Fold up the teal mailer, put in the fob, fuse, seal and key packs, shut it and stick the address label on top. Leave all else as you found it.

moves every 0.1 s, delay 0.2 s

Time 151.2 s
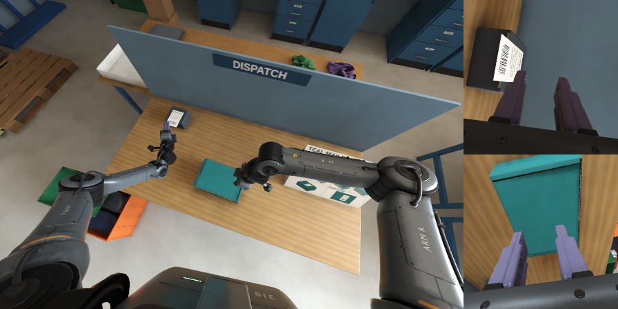C569 R504674285474596510466500406036e592590265 L406691367478523595508403525035e385619264 E510569

hold
hold
R500502500 L500502500
R500509500e500509500 L500509500e500509500
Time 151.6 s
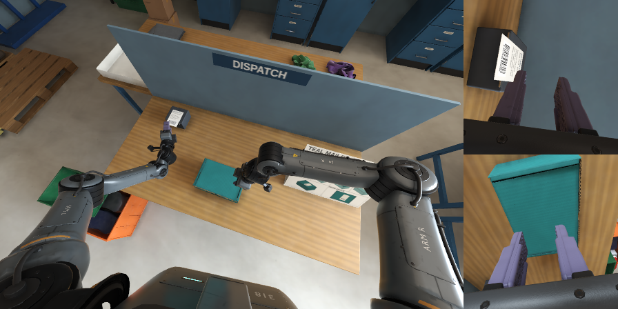C569 R504674285474596510466500406036e592590265 L406691367479522595508403525035e385619264 E510569

R500517500e500518500 L500517500e499518500
R500523499e500523500 L500523499e500523500
R500523500e500522500 L500523500e502522500
R500522500e500521500 L500522500e501521500
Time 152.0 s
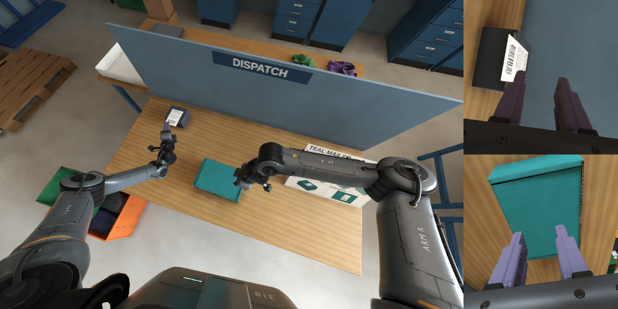C569 R504675285474596510465500406036e592590265 L406691367479522595508403525035e385619264 E510569

R500516500e500518501 L500516500e497517500
R500507500 L499507500
hold
R500500501
